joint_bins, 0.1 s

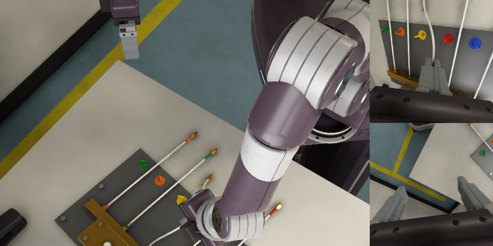R joints -26 18 9 98 0 55 26, 413 -15 211, 0 0 -100, 0 100 0, 94. L joints 47 16 33 113 52 34 -63, 330 336 70, 28 -35 -89, -46 77 -44, 3. Torso joints 722. Base. Camera 375 698 1008, -5 -52 -85, -99 10 0

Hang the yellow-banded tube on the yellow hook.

128 128 128 128 128 128 128 255 115 130 116 134 104 118 161 0 128 128 128 128
